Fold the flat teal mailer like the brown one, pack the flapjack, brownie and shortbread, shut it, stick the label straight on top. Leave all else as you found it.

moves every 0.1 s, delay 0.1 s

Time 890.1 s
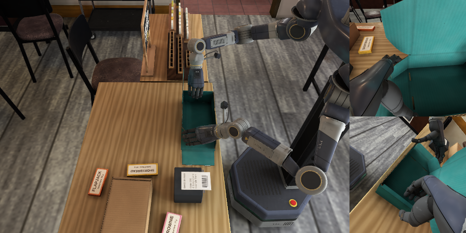C550 R529742494499599513504513401032t515523624i521570625m504570625r488571621l473573609e587697555 L530749434496581558598493517096t516536606i521370607m504369608r487369604l469375583e612705351

R501485501 Lt499498502i500503501
R501495500
Lt498499501
hold
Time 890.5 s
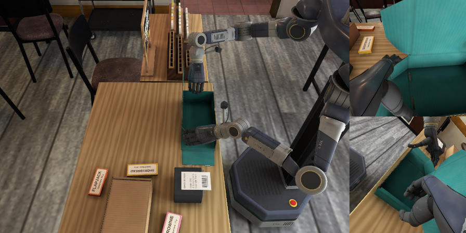C550 R529737494500599513504513401032t515523624i521570625m504570625r488571621l473573609e587696555 L530749434496581558598492517096t516536606i521371607m504369608r487369604l469375583e612705351

R500500502501500500500 Li500501501
R497501508506504498500
R495502514510508497500
R497506510508506498500
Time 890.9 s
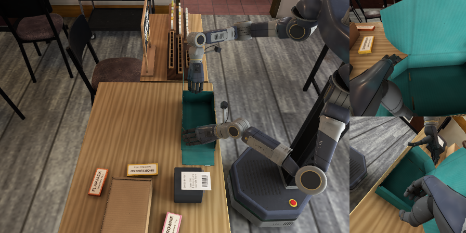C550 R527737496502598519500519402032t515523624i521570625m504570625r488571621l473573609e585693555 L530749434496581558598492517096t515536606i521370607m504369608r487369604l469375583e612705351

R500510505
R501511502
R501513503i500502500
R501517504i500504501m500502501
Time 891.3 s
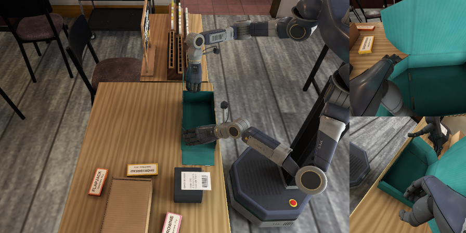C550 R527739498504597523497523403029t515523624i521566624m504568624r488571621l473573609e585694554 L530749434496581558598492517096t515536606i521370607m504369608r487369604l469375583e612705351

R501520506i500506502m500504502
R501519507502501499500i500508503m500506503
R501516508i500511504m500508504
R501504507i500513504m500509504e498496502
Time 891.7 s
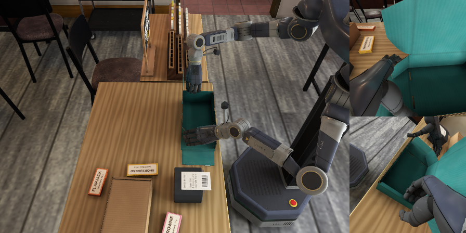C550 R527740497503598521496521402026t515523624i521563623m504565623r488571621l473573609e585695554 L530749434496581558598493517096t515536607i521370607m504369608r487369604l469375583e612705351

R504492504i500514504m500510504e498492504 Lt498500500
R523492500i500512502m500508503e510501510
R540495497i500505501m500503501e521509515
R532502499i500496499m500497499
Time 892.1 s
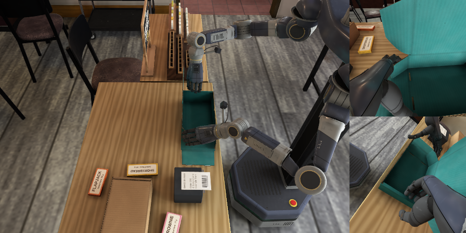C550 R533738498504597524496524403038t515523624i521577627m504575627r488571621l473573609e590695559 L529749434497581558598492517096t515536606i521370607m504369608r487369604l469375583e612705351

R512507500i500493499m500495498
R501511501
R500512501
R500514504
